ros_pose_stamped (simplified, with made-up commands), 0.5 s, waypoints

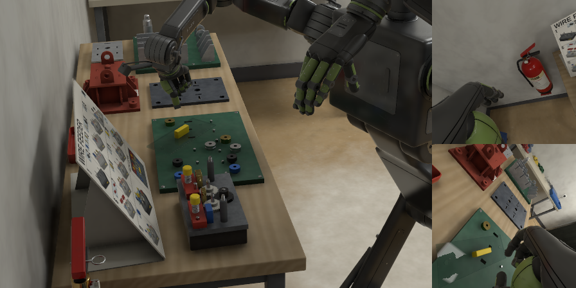R 344 -454 995, -22 12 -97, -44 -90 -2, 15, tips 17 26 106, 17 68 107, 7 43 74, -10 40 66, -21 39 59. L 403 210 1279, 0 0 -100, -100 0 0, 96, tips 15 12 123, 21 -106 124, 4 -106 125, -13 -107 122, -28 -104 102. Base. Camera 1109 1028 1766, -45 -76 -47, -85 53 -4
right_pose: {position: {x: 0.3436, y: -0.4542, z: 0.9949}, orientation: {x: -0.967, y: 0.221, z: 0.120, w: 0.035}}
right_gripper: {position: 0.0147}
right_thumb: {thumb_x: 0.0170, thumb_y: 0.0260, thumb_z: 0.1061}
right_index: {index_x: 0.0171, index_y: 0.0682, index_z: 0.1075}
right_middle: {middle_x: 0.0067, middle_y: 0.0432, middle_z: 0.0737}
right_ring: {ring_x: -0.0097, ring_y: 0.0402, ring_z: 0.0658}
right_little: {little_x: -0.0211, little_y: 0.0395, little_z: 0.0594}
left_pose: {position: {x: 0.4026, y: 0.2096, z: 1.2792}, orientation: {x: 0.708, y: -0.707, z: 0.000, w: 0.001}}
left_gripper: {position: 0.0960}
left_thumb: {thumb_x: 0.0150, thumb_y: 0.0120, thumb_z: 0.1231}
left_index: {index_x: 0.0211, index_y: -0.1056, index_z: 0.1242}
left_middle: {middle_x: 0.0040, middle_y: -0.1062, middle_z: 0.1253}
left_ring: {ring_x: -0.0125, ring_y: -0.1069, ring_z: 0.1215}
left_little: {little_x: -0.0281, little_y: -0.1044, little_z: 0.1022}
base: {forward: 0.0000, left: 0.0000, turn_left: 0.000}

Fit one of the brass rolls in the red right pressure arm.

right_pose: {position: {x: 0.3075, y: -0.5688, z: 0.9462}, orientation: {x: -0.966, y: 0.218, z: 0.133, w: 0.033}}
right_gripper: {position: 0.0148}
right_middle: {middle_x: 0.0067, middle_y: 0.0432, middle_z: 0.0738}
right_ring: {ring_x: -0.0098, ring_y: 0.0402, ring_z: 0.0652}
right_little: {little_x: -0.0209, little_y: 0.0395, little_z: 0.0595}
left_pose: {position: {x: 0.4027, y: 0.2093, z: 1.2787}, orientation: {x: 0.708, y: -0.706, z: 0.000, w: 0.001}}
